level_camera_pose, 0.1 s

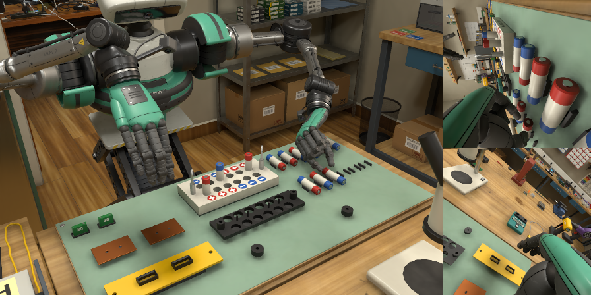R -131 384 657, 0 100 0, 52 0 -86, 96, tips 15 -12 123, 21 106 124, 4 106 125, -13 107 122, -28 104 102. L 237 557 907, 42 62 -67, 85 0 53, 11, tips 15 -29 124, 15 -65 126, 6 -43 74, -10 -40 66, -21 -39 59. Base. Camera 1475, -1 49 87, 100 3 0
R467596414500600500552500414096t500500500i500500500m500500500r500500500l500500500 L559639477542562433585500553011t500500500i500500500m500500500r500500500l500500500 B500500500

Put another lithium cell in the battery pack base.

L560642477543562434584500555011l500500499
